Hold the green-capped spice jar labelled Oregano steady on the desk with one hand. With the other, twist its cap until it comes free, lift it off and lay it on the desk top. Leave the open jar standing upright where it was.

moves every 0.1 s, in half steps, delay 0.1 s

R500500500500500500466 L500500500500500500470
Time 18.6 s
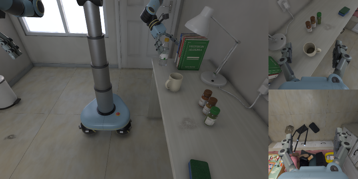C539 R373563377501600500600499500104e372533452 L550576435554558438420512442104e541519542

R507504499503506495500 L504502489498498501500
R517510496507518486500 L511506472497494503500
R529516494512530477500 L519510452497492505500
R538522491517538467500 L525514437497488508500
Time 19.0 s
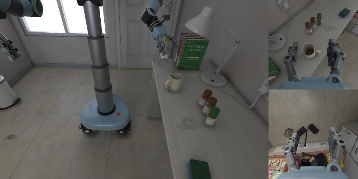C539 R376565377510599504599490488070e371531450 L553577429555558439422510439074e540523538

R547524491521544460500 L530516421495486510500
R555524490527550455500 L534518410494484511500
R556526491531554453500 L535520406493484514500
R556524489531556453500 L537520405495482515500
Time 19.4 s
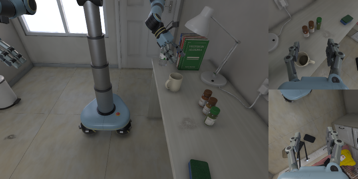C539 R387571375543589513581468451070e366527446 L560582410557560443429501430074e537533521

R555522490531556453500 L537520405495482515500
R555522487531556453500 L536520403495482515500
R552522487531556453500 L537518405495484515500
R549520487530554455500 L535516406496484514500
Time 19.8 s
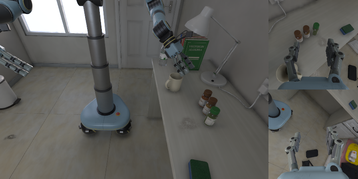C539 R399576372574566508542463417070e362527446 L568586390557564449439491421074e532538498

R544518486529548460500 L532514417496486514500
R538516489525542465500 L525514431498488513500
R529512491519532473500 L521510448498490510500
R522508495514524480500 L513506463498494507500
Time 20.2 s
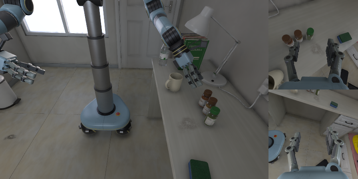C539 R407579369589545494507474404070e363529448 L574589374556568453448484416074e529536478

R511504498508514488500 L506502479500496506500
R504502502503506495500 L502500493
hold
L501500502
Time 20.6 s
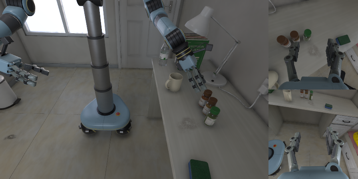C539 R409580369591540490499478402070e363530449 L574590371555570454450483415074e529535474

hold
hold
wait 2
Re498512504 Le504508505
hold
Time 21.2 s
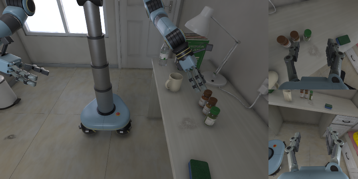C539 R409580369591541490499478402070e363531449 L575590371555570454450483415074e529536475

Re498520507 Le505514506
Re498522507 L500496500e507516505
Re498526507 Le507518505
Re498524507 L500496500e507518505
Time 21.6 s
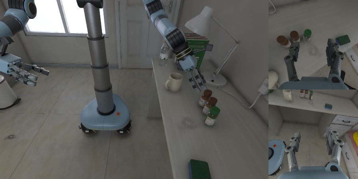C539 R409580369591541490499478402070e363535451 L575590371555570454450483415074e530539475

R500498500e498526507 Le507520505
Re498528507 Le510522505
Re498530507 Le510522505
Re498532507 Le510524505
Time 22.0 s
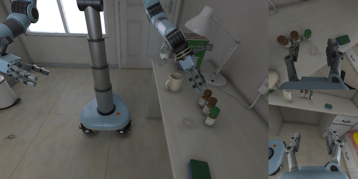C539 R409580369591541490499478402070e362541452 L575590371555570454450483415074e532544476

Re498532504 Le508526503
Re498534504 L498498501e511526504
Re498536504 Le511528504
Re497538503 Le513530502
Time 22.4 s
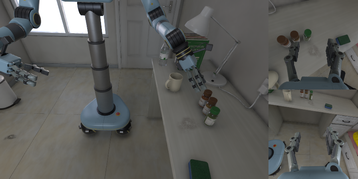C539 R409580369591541490499478402070e362549453 L574590371555570454450483415074e534549477

Re497540503 Le514530501
Re498540501 Le514532501
R502498499e497540500 Le516532500
Re497540497 Le514532498
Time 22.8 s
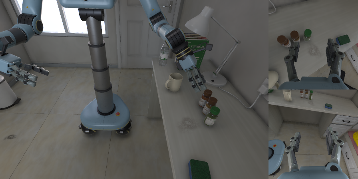C539 R409580369591541490499478402070e361557454 L575590371555570454450483415074e537556477

Re496540498 Le514532498
Re496540498 Le516532497
Re496540495 Le516532497
Re496540495 Le516530494
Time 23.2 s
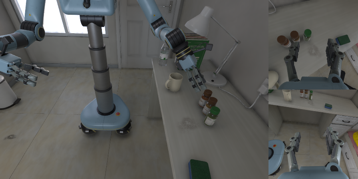C539 R409579369591541490499478402070e361566453 L575590371555570454450483415074e540563476

R500498500e496538495 Le515530495
Re496538493 Le513528494
Re496538493 Le513528494
Re496538493 L500500503e516528494
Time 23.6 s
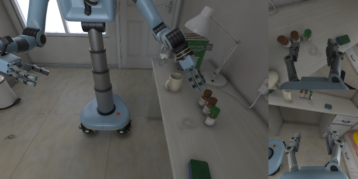C539 R409579369591541490499478402070e360574451 L575589371555570454450483415074e544569475

R500498500e495538491 Le515530493
Re497538490 Le515530493
Re495536488 Le515528490
Re495536488 Le513528491
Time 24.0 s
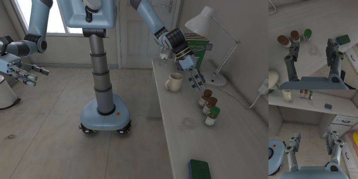C539 R409579369591541490499478402070e359582449 L575589371555570454450483415074e547575473

R501498502499500498500e497536487 Le514528488
Re497536487 Le514528488
Re497534484 Le514528488
Re497532484 Le514526488
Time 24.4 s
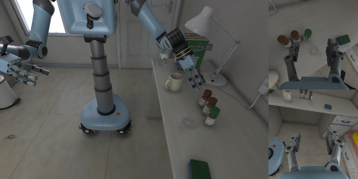C539 R409579369591541490499478403070e358590446 L575589371555570454450483415074e550581470

Re497532484 Le511526488
Re496530483 Le511526488
Re496530483 Le511526488
R500498500e497530481 L498500501e510526487
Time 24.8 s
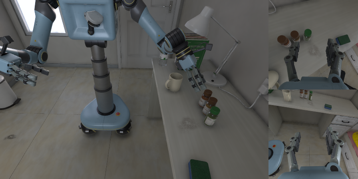C539 R409579369591541490499478403070e358597442 L575589371555570454450483415074e552587467

Re497530481 Le511526485
Re496530480 Le511526485
Re496530480 L500500500e510526484
Re497528479 Le508526482
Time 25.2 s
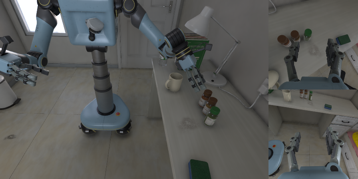C539 R409579369591541490499478403070e357603438 L574589371555570454450483415074e555592464

Re497528479 Le508524482
Re497526479 Le508524482
Re497524481 Le505522485
Re498520483 L500500500e504520486
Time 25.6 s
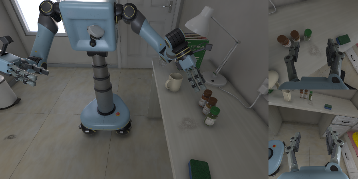C539 R409579369591541490499478403070e357608434 L575589371555570454450483415074e556597460

Re498518486 Le504518486
Re497518487 Le504516489
Re500516487 Le504514489
Re498514489 Le502514490
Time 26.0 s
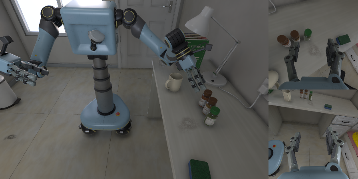C539 R409579369591541490499478403070e356612430 L575589371555570454450483415074e557600457

Re499514490 Le502514490
Re499512490 Le501512492
L501502502
Re500508494 Le502508496
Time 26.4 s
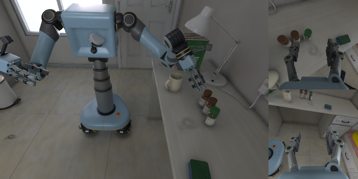C539 R409579369591541490499478403070e356614428 L575590371555570454450483415074e558602456

hold
R500504500e499508496 Le500508494
Re500506497
R500502503 L498500501
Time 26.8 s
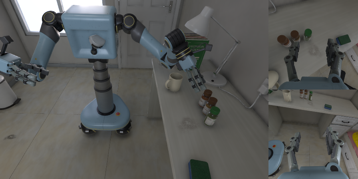C539 R409580369591541490499478403070e356615427 L575590371555570454450483415074e558604455

hold
hold
R500500500
hold
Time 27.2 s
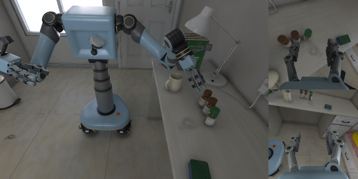C539 R409580369591541490499478403070e356615427 L575590371555570454450483415074e558604454

hold
L506504500495490510500
L513508500491478521500
L518512500488468532500
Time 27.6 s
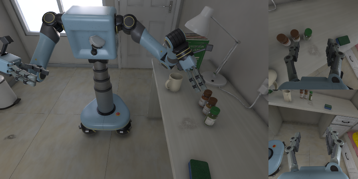C539 R409580369591541490499478403070e356615427 L576591371553572456458477412074e558603454

L523514499486458539500
L527516501482450544500
L528520499482446547500
L530520498482444550500
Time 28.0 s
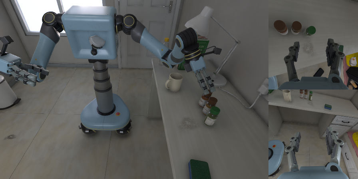C539 R409580369591541490499478403070e356615427 L581594371542583464501460409074e559599452

L529518496482442550500
L527518498484440548500
L526518496486440549500
L527518495485440550500
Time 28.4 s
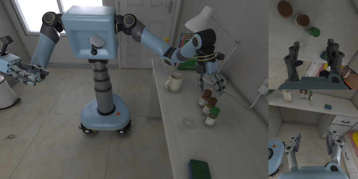C539 R409580369591541490499478403070e356615427 L587599370525592469554460426074e561594450

L526516493484442548500
L527514495487442546500
L525514495488444544500
L520512493489450539500
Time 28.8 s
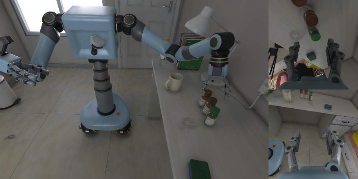C539 R409580369591541490499478403070e356615427 L593602368505594466590481461074e563589450

L519510494491458532500
L514506498492468525500
L509504498494478518500
L504502499
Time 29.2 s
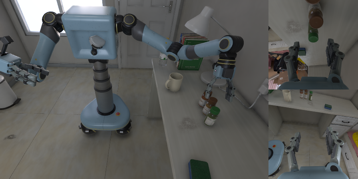C539 R409580369591541490499478403070e356615427 L596604367495592461599499485074e564587452

L501500502500496503500
L498500501500500500500
L500498500
L500498500
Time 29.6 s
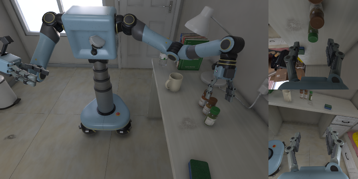C539 R409580369591541490499478403070e356615427 L596604367495592461599500487074e564587452

L500502500
L498520491
L497538481
L496548477
